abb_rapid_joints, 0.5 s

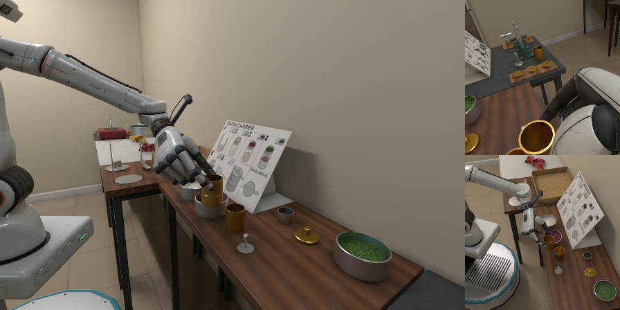R joints -20 -3 120 -83 70 143, 629 -9 934, 71 -4 -70, -7 -100 -1, 33, tips 21 29 177, 21 102 178, 9 64 89, -15 61 80, -31 60 73. Torso joints 306. Camera 668 -581 1145, 3 97 -24, 100 -3 3
MoveAbsJ [-19.6,-3.3,119.7,-83.2,70.1,143.4], vmax, fine, tool0;
g_MoveTo 32.8;
Set_thumb [20.9,28.8,176.7];
Set_index [21.0,101.5,177.8];
Set_middle [8.8,64.3,88.9];
Set_ring [-14.6,61.3,79.6];
Set_little [-31.5,60.0,72.5];
Set_torso [306.1];

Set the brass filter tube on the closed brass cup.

MoveAbsJ [-19.2,-3.0,119.6,-83.8,70.1,143.7], vmax, fine, tool0;
g_MoveTo 17.3;
Set_thumb [22.1,43.6,174.4];
Set_index [22.7,87.8,175.1];
Set_middle [8.8,64.3,88.8];
Set_ring [-14.9,61.8,79.3];
Set_little [-30.9,59.9,72.5];
